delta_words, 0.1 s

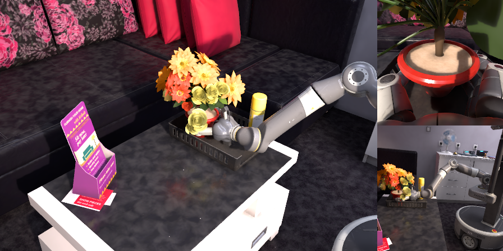R 78 806 1283, -68 17 71, 72 0 69, 96, tips 0 -64 176, 30 64 178, 0 55 178, -30 51 178. Camera 1325, 2 54 84, 100 -3 0

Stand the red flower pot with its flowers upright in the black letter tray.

R up 1 tipaway 0 open 5t500497500i500503500m500503500r500503500
